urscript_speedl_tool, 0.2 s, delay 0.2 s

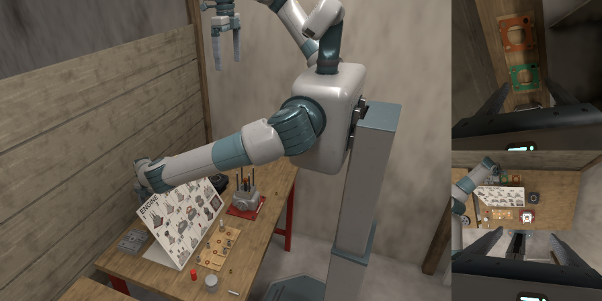R -7 272 1134, 0 100 0, 52 0 86, 128. L -395 920 1038, -1 100 0, 91 1 -41, 98. Base. Camera 977, -3 50 86, 100 6 0

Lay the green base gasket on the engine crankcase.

speedl(in_tool([0.000, 0.000, 0.000, 0.00, 0.00, 0.00]), a=5) # right
rq_move(0) # right
speedl(in_tool([0.000, 0.000, 0.000, 0.00, 0.00, 0.00]), a=5) # left
rq_move(59) # left
set_base([0.000, 0.000, 0.00])
